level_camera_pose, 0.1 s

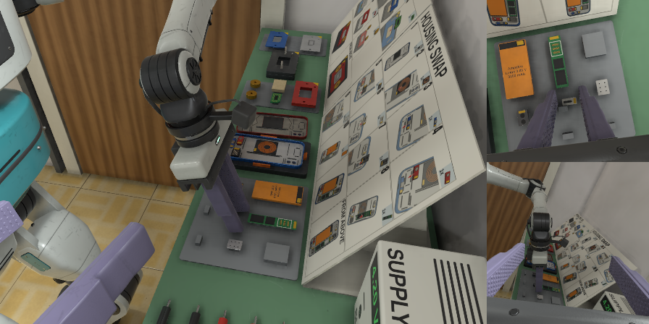R -128 230 179, 43 7 90, 87 -29 -40, 128. L -7 512 438, 32 94 -8, -24 0 -97, 33. Camera 533, 0 67 74, 100 0 0
R468558295543507590587471460128 L498628359532594492476500403033

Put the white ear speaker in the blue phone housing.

L498628359532594492476500403018
